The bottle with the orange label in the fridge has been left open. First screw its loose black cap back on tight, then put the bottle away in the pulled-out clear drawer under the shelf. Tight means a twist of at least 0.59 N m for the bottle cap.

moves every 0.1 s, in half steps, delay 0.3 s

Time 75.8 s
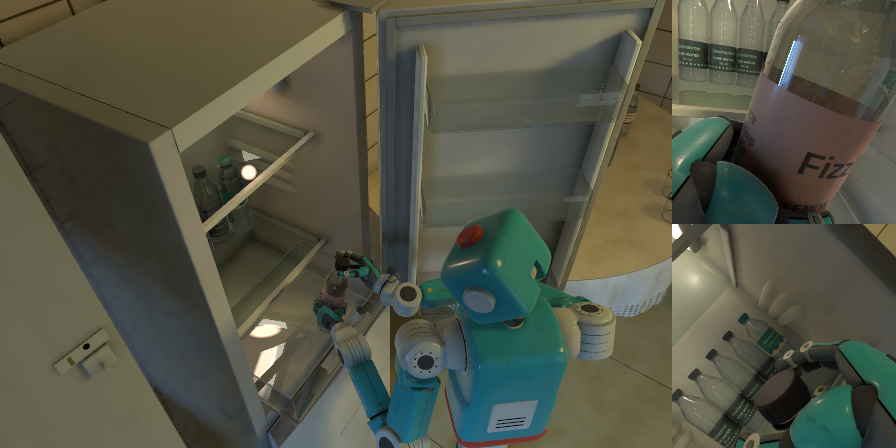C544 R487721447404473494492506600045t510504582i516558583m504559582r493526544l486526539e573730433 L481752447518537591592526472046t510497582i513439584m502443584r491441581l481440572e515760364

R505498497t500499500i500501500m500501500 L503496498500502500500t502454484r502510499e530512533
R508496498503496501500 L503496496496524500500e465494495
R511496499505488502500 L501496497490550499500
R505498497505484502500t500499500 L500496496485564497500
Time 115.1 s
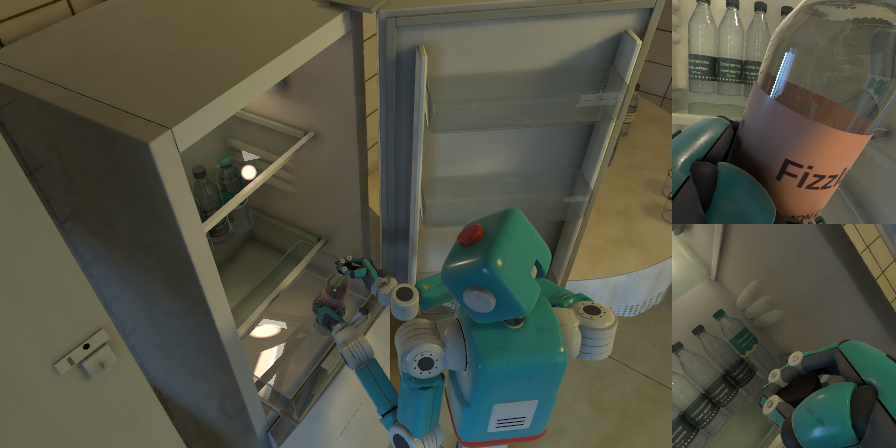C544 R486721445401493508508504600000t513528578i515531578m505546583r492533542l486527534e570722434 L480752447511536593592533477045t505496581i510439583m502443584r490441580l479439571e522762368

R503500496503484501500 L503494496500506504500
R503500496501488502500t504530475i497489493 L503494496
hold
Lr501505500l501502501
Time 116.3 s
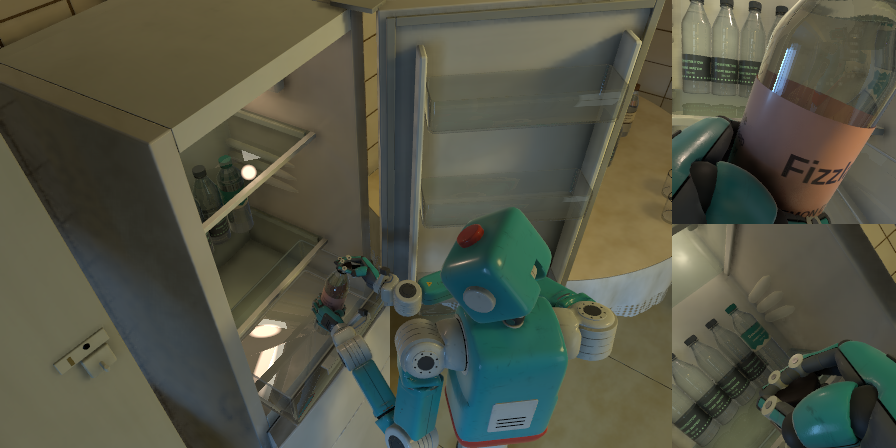C544 R486721445400492500499502600003t512527580i515531580m505549585r493532542l486527534e572722435 L480753447514536592591533474046t508496582i511439583m502443583r491441580l480439572e520762366

Rt498484502i500532501m498512497r501494501l500499503
Rt499492500i496528498 Lt504455484r501504500
Rt499496500i495518497m500496501r501496500l500500501
Ri499497501m500493502r501497501l500500501 Lt503456484r501506500
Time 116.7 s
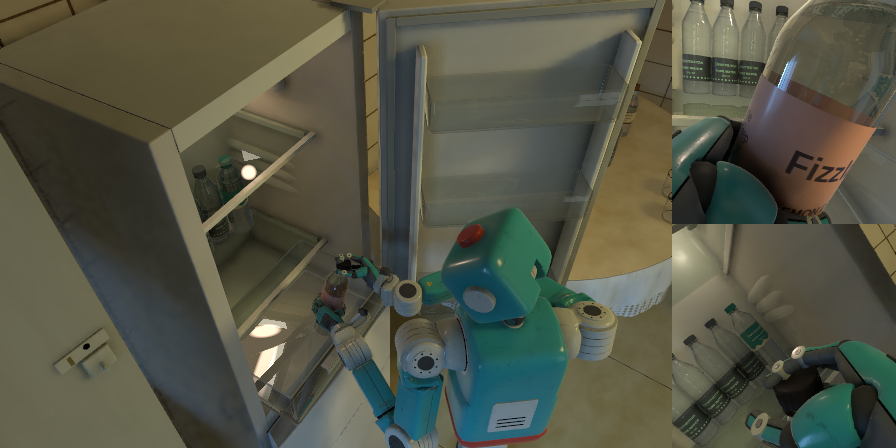C544 R487721445400492500500502600031t511512582i517544581m505561583r493532543l486526536e572722435 L480752447513536592591533474046t508497582i511439583m502443583r491442580l480439572e520762366

Ri501489503m500493501r500497502l500500501
Ri502488502r500498501l500500501
hold
hold
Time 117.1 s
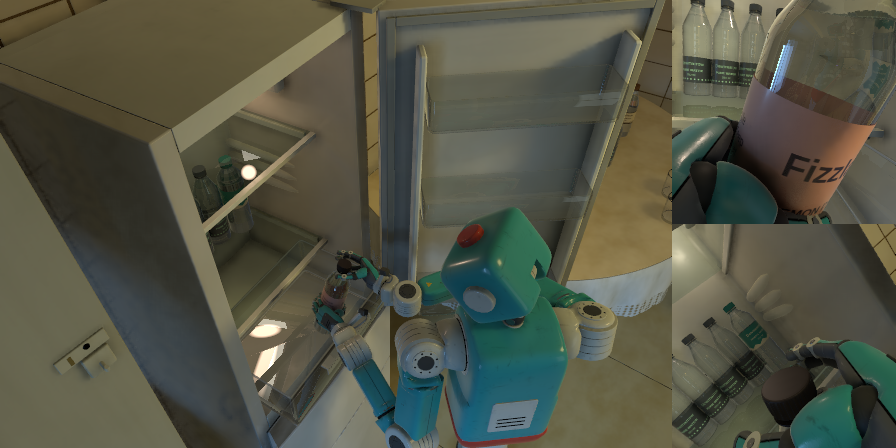C544 R486722445400492500500503600053t510504582i514570580m504562583r494525543l486526538e572722435 L480752447513536592590534474045t508496582i511439583m503443583r492441580l481439572e520762366

R521496497t500495500i500504500m500504500r500501500
R542494497501500502500
R558492497500498509500r500500501
R565488498503494517500t500499500r500502500 L501498497498500501500
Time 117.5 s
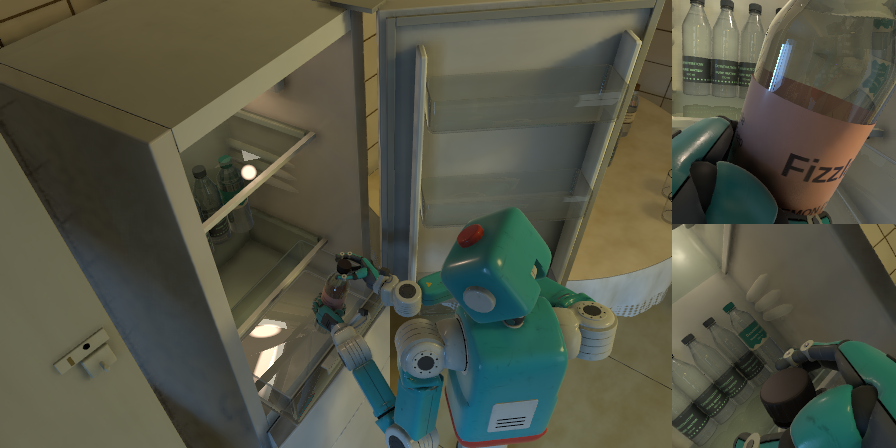C544 R486722445400492500500503600045t510503582i516559582m504559583r494524544l486526539e572722435 L480752447513536592590534474045t509496582i511439583m503443583r492441580l481439572e520762366

R562486500503492526500m500501500 L495498496494500501500
R550486499503490530500 L490500494488500502500
R537488497503490526500e532512505 L478502494480500505500e462496501
R526490497501492518500e521500504 L467504491471500505500e447492500
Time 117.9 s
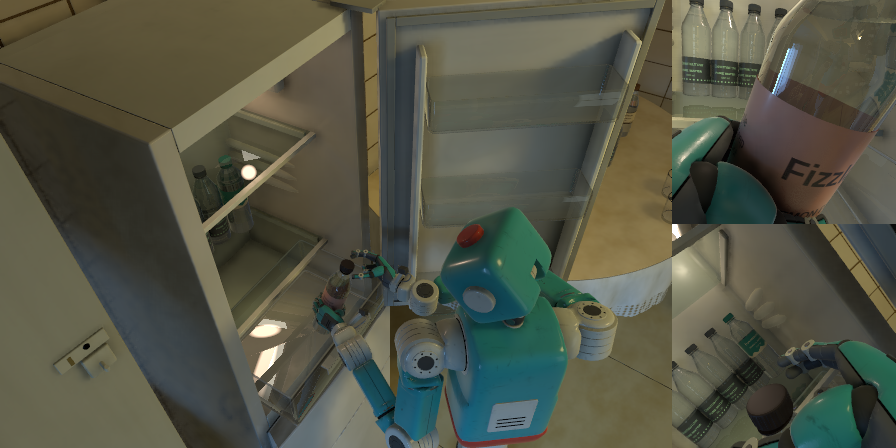C544 R495721445401488499499502600054t510499582i516563582m504562583r494524544l486526539e582723439 L480752447513536592590534474044t506496581i512440584m503443583r492441580l481438571e520762366

R514494497500496509500 L461506488465498508500e443488504
L462506489463498507500
L462506489463500507500
L462506489463500507500
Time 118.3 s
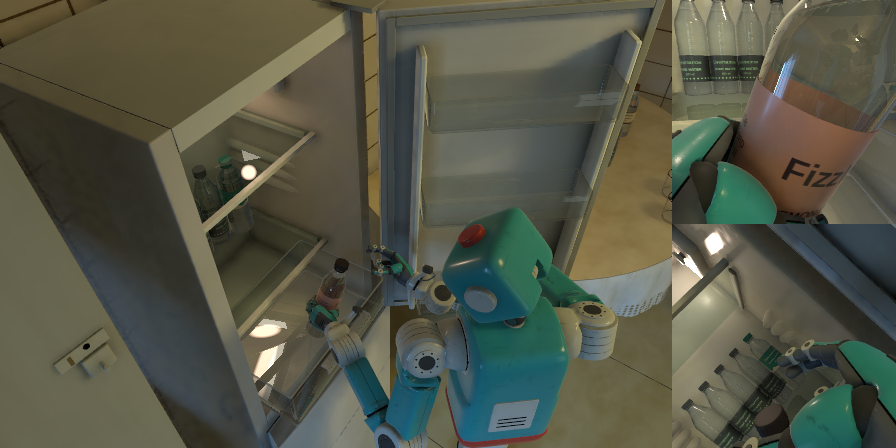C544 R505717445405469492491499600055t510499582i516563582m504563583r494526544l486526539e589726440 L476754446512550586589532469044t506496581i512440584m503443583r492441580l481438571e513761366

L464506486463500507500t506456484i501518500m501513497r499507500
R503498498 L469506481463500507500
L474510473463500507500
L476512465464500509500
